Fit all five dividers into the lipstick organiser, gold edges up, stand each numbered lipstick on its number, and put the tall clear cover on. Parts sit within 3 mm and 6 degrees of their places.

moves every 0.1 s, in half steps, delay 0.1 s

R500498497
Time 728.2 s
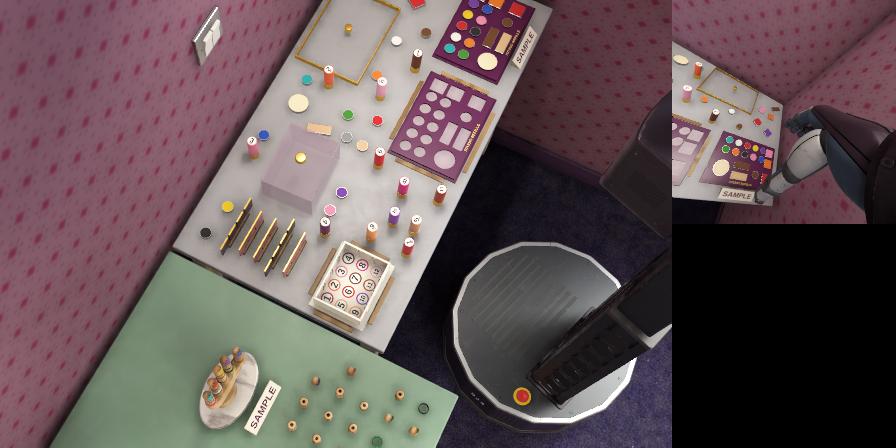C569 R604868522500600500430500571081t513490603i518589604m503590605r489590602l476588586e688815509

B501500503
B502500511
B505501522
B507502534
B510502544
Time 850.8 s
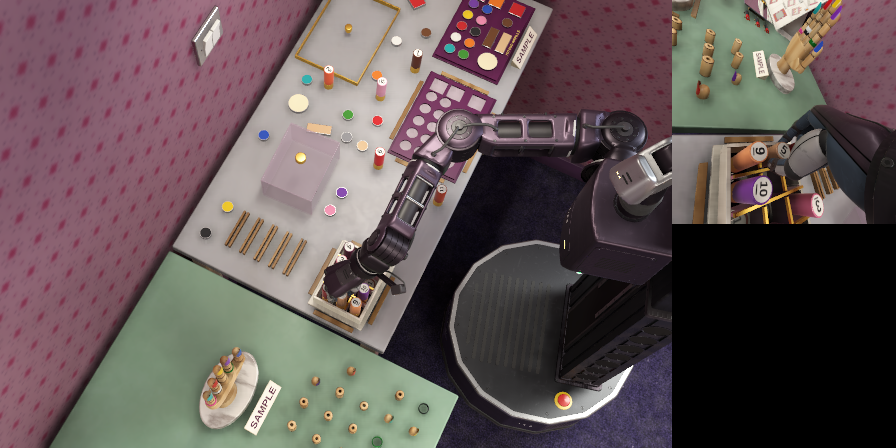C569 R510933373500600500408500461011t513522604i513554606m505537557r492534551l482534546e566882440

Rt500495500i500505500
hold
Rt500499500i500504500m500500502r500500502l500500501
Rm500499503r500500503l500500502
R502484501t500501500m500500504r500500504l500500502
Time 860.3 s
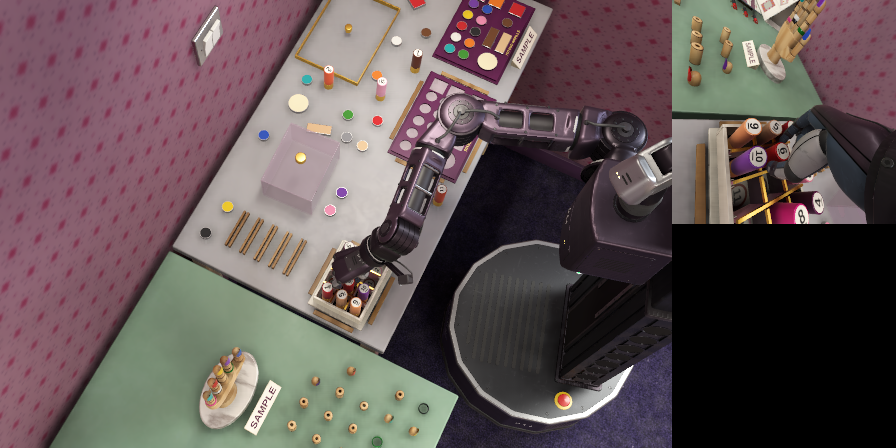C569 R513932380498600501405498468017t513519604i513560605m505536560r492534553l482534547e566879448

R512448561500508500500l500500501
R518464593500510500500t500497500l500500501
R520482610500510500500l500500501
R520496613500512500500l500500501
R520500613501512498500l501499502
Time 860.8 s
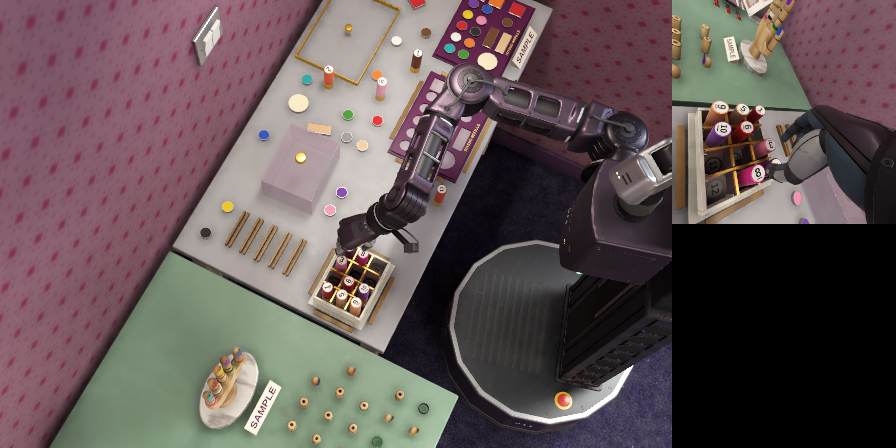C569 R516921397498600501403498474023t512515604i512564605m505537562r492534555l482534548e571873463

R522500611501512498500
R522498611500512497500
R520498613498512499500
R519498612500512500500
R520500610501512498500
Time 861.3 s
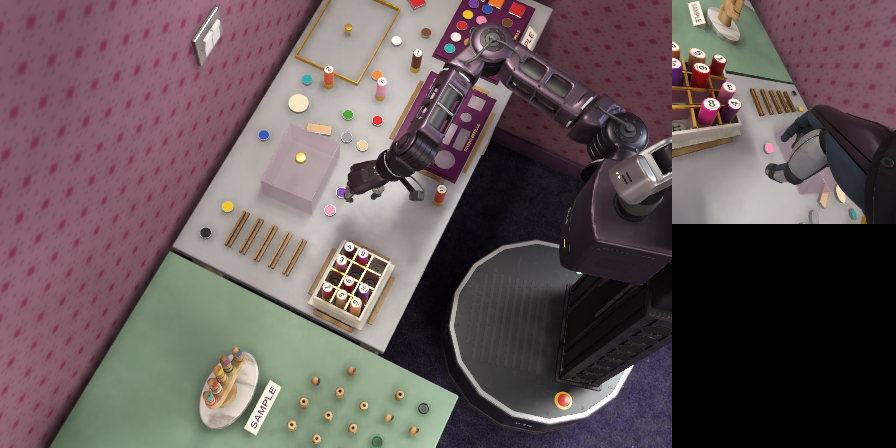C569 R521921426498600500401498485023t513515604i512564605m505537563r492534555l482533550e584873486

R520500610501512498500
R522500611501512498500e570498557
R522498611501512498500e568494549
R522498611500512500500
R520500610500512500500
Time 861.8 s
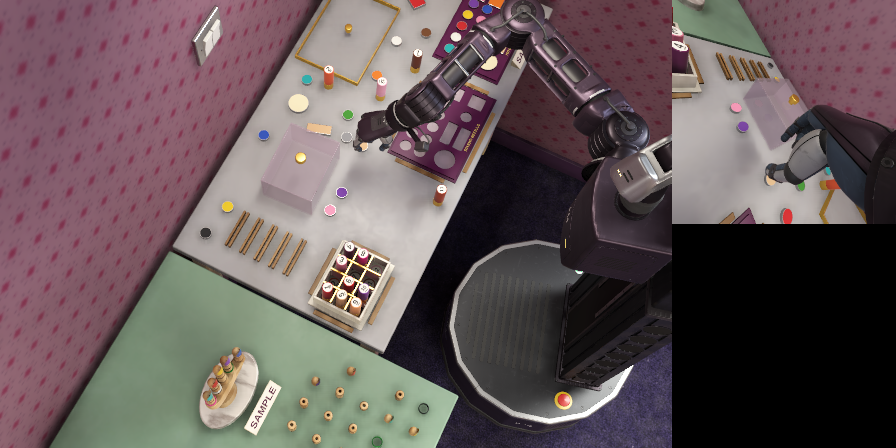C569 R526921455499600500400499495023t513515604i512564605m505537563r492534555l482533550e600873501

R519498612500512500500
R519498612501512498500
R520498613501514498500
R521500608500512500500
R517506590500510500500
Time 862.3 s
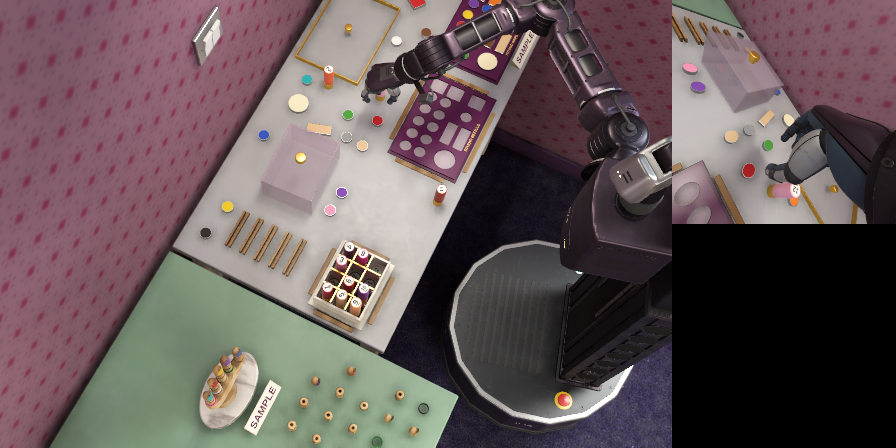C569 R530921484500600500400500506023t513515604i512564605m505537563r492534555l482533550e616874509

R512514561
R506516532501504498500
R502510514
R502504507502502501500
R500502503
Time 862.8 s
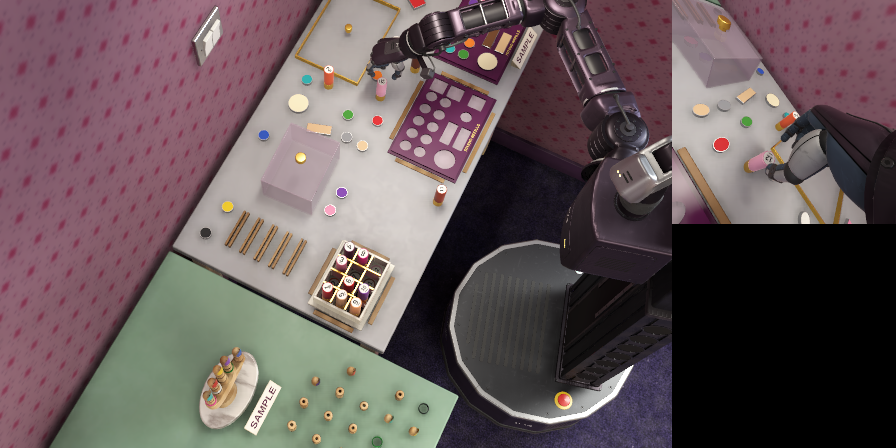C569 R533924499500600500401500511023t513515604i512564605m505537563r492534555l482533550e622876511

hold
hold
hold
hold
R500518497
R500536497
